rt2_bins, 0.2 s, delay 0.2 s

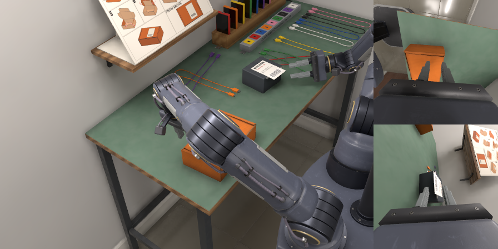R 422 -464 87, 82 54 -18, 24 -4 97, 36. L 513 106 160, 0 -21 -98, 100 1 0, 28. Base. Camera -90 802 1054, 48 -56 -68, -80 -59 -8

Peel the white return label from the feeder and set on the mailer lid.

0 139 135 126 128 128 128 173 128 128 128 128 128 128 189 128 128 128
